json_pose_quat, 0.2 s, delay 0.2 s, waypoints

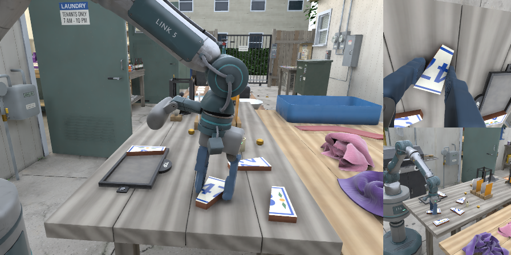R 585 91 22, -16 4 -99, -95 27 16, 48. Base. Camera 586 -411 310, -5 96 -29, 100 5 0
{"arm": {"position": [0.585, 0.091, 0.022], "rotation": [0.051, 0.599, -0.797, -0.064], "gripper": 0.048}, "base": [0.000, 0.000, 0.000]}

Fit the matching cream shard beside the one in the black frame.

{"arm": {"position": [0.583, 0.092, 0.051], "rotation": [0.049, 0.600, -0.796, -0.063], "gripper": 0.038}}
